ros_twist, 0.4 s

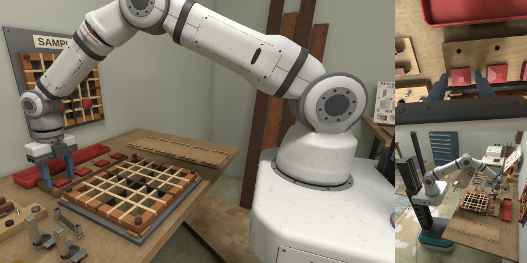R 716 115 38, -1 0 -100, -14 -99 1, 52. Base. Camera 163 481 361, 31 -90 -31, -94 -33 1

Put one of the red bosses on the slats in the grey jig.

twist: {linear: {x: 0.001, y: 0.001, z: -0.010}, angular: {x: 0.00, y: 0.00, z: 0.00}}
gripper: {position: 0.052}
cmd_vel: {linear: {x: 0.000, y: 0.000}, angular: {z: 0.000}}
